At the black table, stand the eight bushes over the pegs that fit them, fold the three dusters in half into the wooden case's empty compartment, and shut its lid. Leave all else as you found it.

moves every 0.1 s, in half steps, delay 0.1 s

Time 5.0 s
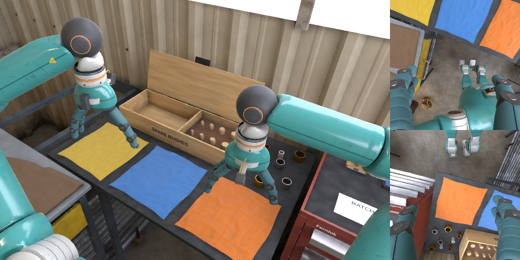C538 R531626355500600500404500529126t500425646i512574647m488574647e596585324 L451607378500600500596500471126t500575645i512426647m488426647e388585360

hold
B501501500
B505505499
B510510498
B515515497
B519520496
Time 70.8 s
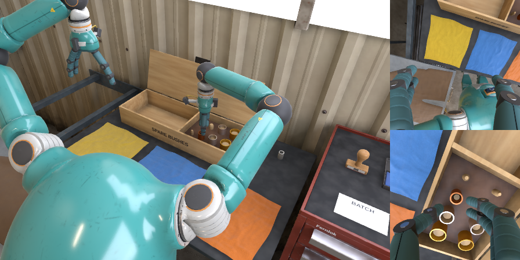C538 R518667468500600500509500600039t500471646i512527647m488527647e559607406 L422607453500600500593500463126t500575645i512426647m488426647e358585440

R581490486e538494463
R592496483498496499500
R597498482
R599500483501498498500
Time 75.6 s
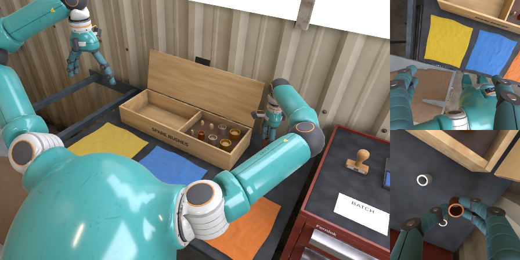C538 R579677465501600500502500600017t500482645i512514646m488518646e576616390 L422607453500600500593500463126t500575645i512426647m488426647e358585440

R471452493500494500500e497474493
R459456490498492499500e495472492
R445464493498490499500e493476500
R435472501499488502500e490482505
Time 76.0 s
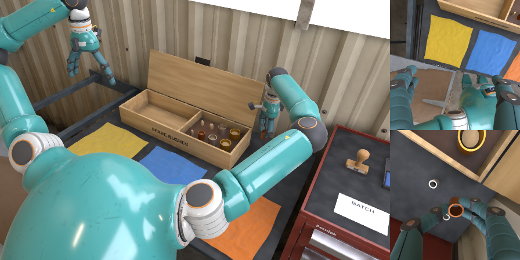C538 R572667463501600500497500600017t500482645i512514646m488518646e576611389 L422607453500600500593500463126t500575645i512426647m488426647e358585440

R430482516499490502500
R430494526500492500500
R429496535500492500500
R428498537500492500500
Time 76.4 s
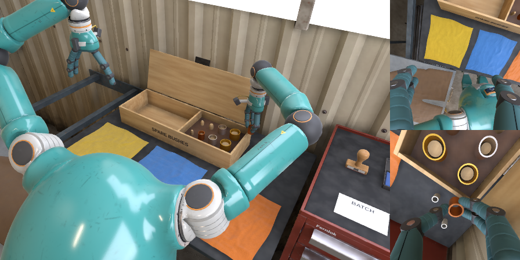C538 R557664467501600500490500599017t500482645i512514646m488518646e570609396 L422607453500600500593500463126t500575645i512426647m488426647e358585440

R427500539500494500500
R430502538500494500500e455498547
R432502539500494500500e452498545
R430502538502494501500e451498542
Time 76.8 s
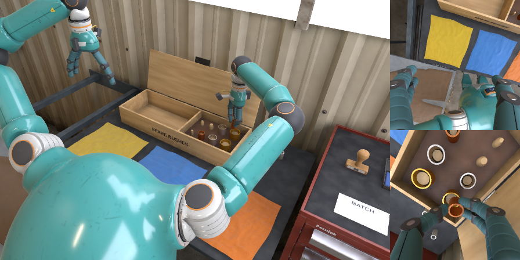C538 R542664476501600499485501599017t500482645i512514646m488518646e561609406 L422607453500600500593500463126t500575645i512426647m488426647e358585440

R434504536502494501500
R438502533502494501500
R451508528500496500500
R463514521500496500500
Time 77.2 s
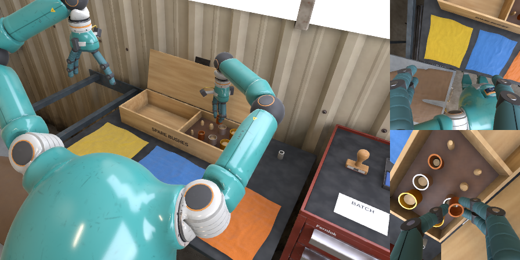C538 R528665483500600500481500598017t500482645i512514646m488518646e551610413 L422607453500600500593500463126t500575645i512426647m488426647e358585440

R478518512
R491516506
R498512503
R499508502
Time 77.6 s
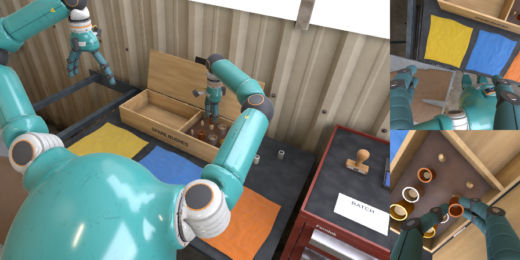C538 R524668486500600500479500598017t500482645i512514646m488518646e548612416 L422607453500600500593500463126t500575645i512426647m488426647e358585440

hold
R500502500
hold
hold
hold
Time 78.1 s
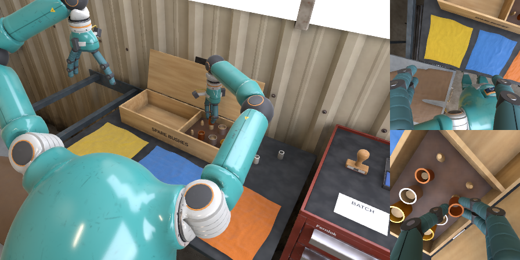C538 R524669486500600500479500598017t500482645i512514646m488518646e548613416 L422607453500600500593500463126t500575645i512426647m488426647e358585440

R500502500
R501504498
R501508498
R500510500
R500510500
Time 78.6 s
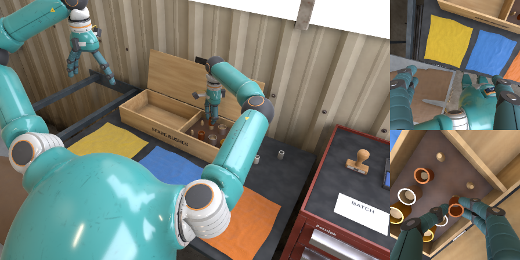C538 R524671486500600500479500598017t500482645i512514646m488518646e549614416 L422607453500600500593500463126t500575645i512426647m488426647e358585440

R500510500
R500510500
R500510500
R500512500
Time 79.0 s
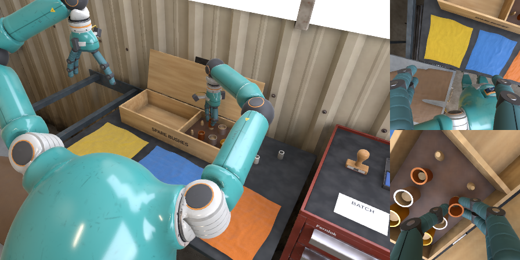C538 R524673486500600500479500598017t500482645i512514646m488518646e549615416 L422607453500600500593500463126t500575645i512426647m488426647e358585440

R500512500
R500510500
R500510500
R500510500
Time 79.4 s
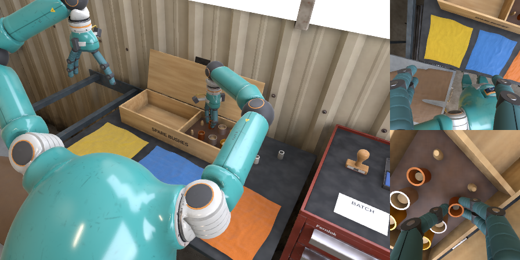C538 R524676486500600500479500598017t500482645i512514646m488518646e549616416 L422607453500600500593500463126t500575645i512426647m488426647e358585440

R500510500
R500510500
R500500500t500512496i500493498m500489496
hold
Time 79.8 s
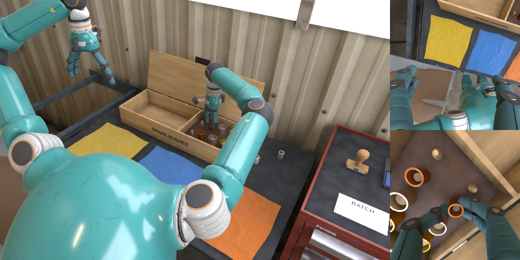C538 R524676486500600500479500598017t500482645i512514646m488517646e550616416 L422607453500600500593500463126t500575645i512426647m488426647e358585440

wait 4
Rt500508497i500495498m500493498
Rt500502500i500499500m500498500
Rt500499500i500501500m500501500
Rt500498500i500503500m500502500
Rt500497500i500504500m500504500
Rt500496500i500504500m500504500
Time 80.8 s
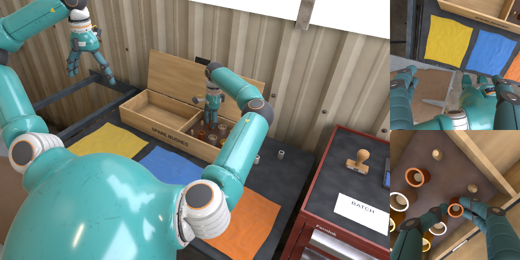C538 R524676486500600500479500598021t500480646i512516646m488519646e549616416 L422607453500600500593500463126t500575645i512426647m488426647e358585440

Ri500504500
Rt500498500i500504500m500501500
Ri500504500
hold
Rm500501500
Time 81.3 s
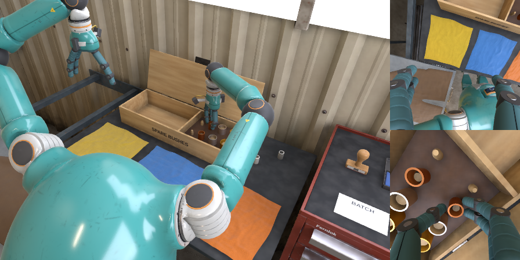C538 R524676486500600500479500598029t500476646i512523646m488523646e549616416 L422607453500600500593500463126t500575645i512426647m488426647e358585440

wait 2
R500494500t500498500i500502500m500502500
R500488500
R500478500m500501500
R501470498
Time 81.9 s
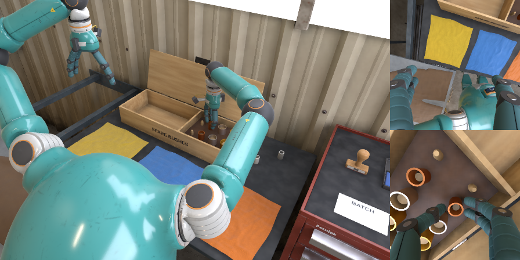C538 R524674486501600500479500598033t500475646i512524646m488524647e549615416 L422607453500600500593500463126t500575645i512426647m488426647e358585440

R509466494500502500500
R519468486500506500500
R534474474500512500500
R549484461500516500500
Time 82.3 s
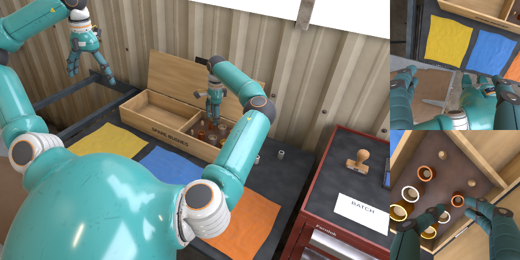C538 R527667484501600500482500598033t500474646i512525646m488524647e553612413 L422607453500600500593500463126t500575645i512426647m488426647e358585440

R566492450500522500500e562486449
R576498442498524499500e563488443
R577498440500524500500e562490438
R578500439499526502500e560496434
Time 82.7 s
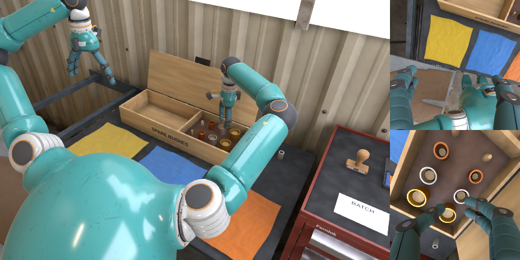C538 R541666473501600500498500600033t500474646i512525646m488524647e566609400 L422607453500600500593500463126t500575645i512426647m488426647e358585440

R578502439499526502500e554496432
R574506441498526499500
R568516444498528499500
R559528450500530500500
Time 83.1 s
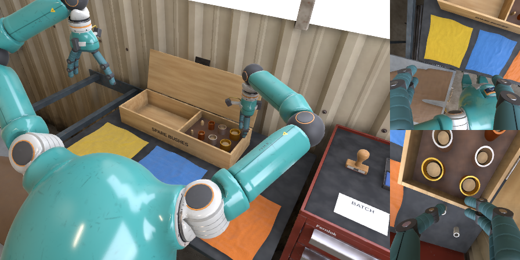C538 R557667459501600500518500598033t500474646i512525646m488524647e577609386 L422607453500600500593500463126t500575645i512426647m488426647e358585440

R546542458500528500500
R532548466500522500500
R520550477500516500500
R510548488500510500500
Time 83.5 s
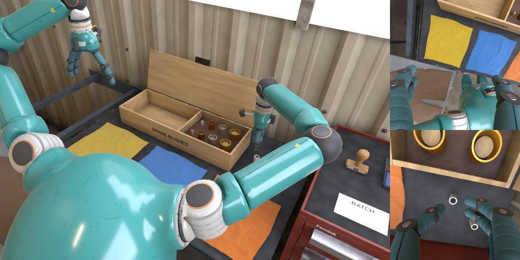C538 R566676451501600500536500593033t500474646i512525646m488524647e582613378 L422607453500600500593500463126t500575645i512426647m488426647e358585440

R503544495
R501540498e501506503
R500536500
R500530500500500500500
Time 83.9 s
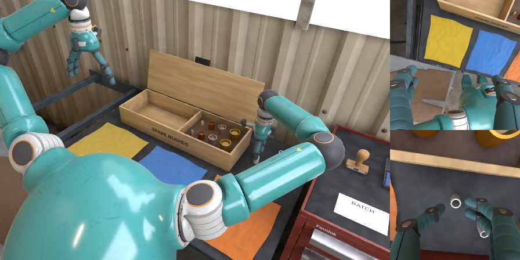C538 R567685450501600500539500592033t500474646i512525646m488524647e583615378 L422607453500600500593500463126t500575645i512426647m488426647e358585440

R500522500
R500514500
hold
R500502500
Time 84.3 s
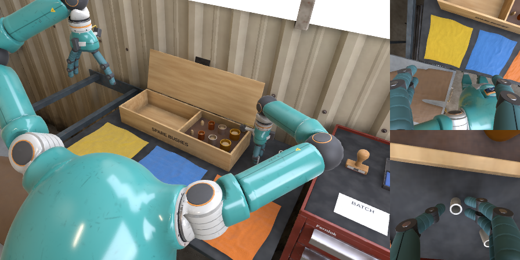C538 R567689450501600500539500592033t500474646i512525646m488524647e583617378 L422607453500600500593500463126t500575645i512426647m488426647e358585440

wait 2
Rt500506500i500495500m500495500
hold
Rm500495500
Rt500506500i500495500m500495500
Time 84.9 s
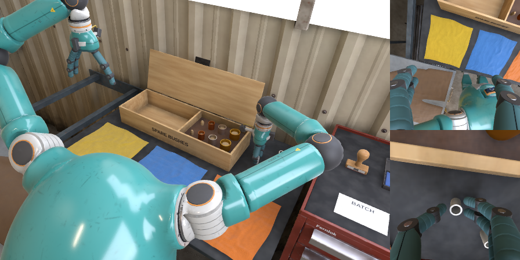C538 R567689450501600500539500592025t500479646i512521647m488521647e583617378 L422607453500600500593500463126t500575645i512426647m488426647e358585440

Rt500506500i500495500m500495500
Ri500495500m500495500
Rt500506500i500495500m500495500
Rt500501500i500495500m500500499
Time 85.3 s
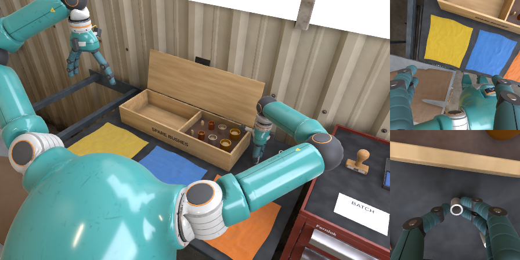C538 R567689450501600500539500592015t500484646i512516647m488517647e583617378 L422607453500600500593500463126t500575645i512426647m488426647e358585440

Ri500495500m500500499
Rt500506497i500497498m500495498
Rt500512495i500495497m500491497
Rt500510496i500497498m500493498
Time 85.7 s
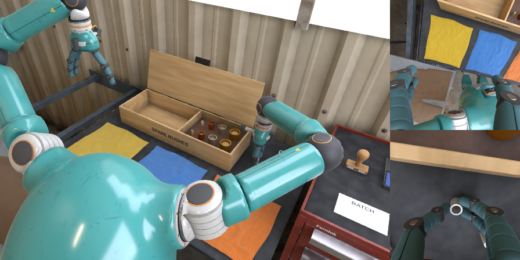C538 R567689450501600500539500592013t500485646i512514647m488516646e583617378 L422607453500600500593500463126t500575645i512426647m488426647e358585440

Rt500510496i500495498m500493498
Ri500493498m500492498
hold
hold
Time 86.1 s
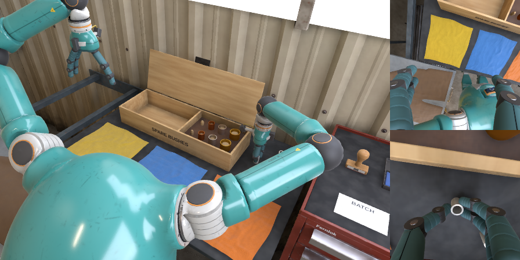C538 R567689450501600500539500592012t500486645i512514646m488516646e583617378 L422607453500600500593500463126t500575645i512426647m488426647e358585440

R500494500
R500486500
R500474500
R500464500
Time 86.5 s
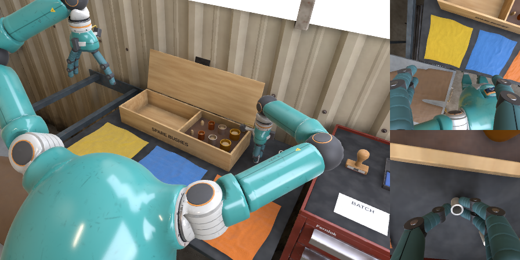C538 R567687450501600500539500592012t500486645i512514646m488516647e583616378 L422607453500600500593500463126t500575645i512426647m488426647e358585440

R500454500
R500448500
R494446498500502500500
R485448497500504500500
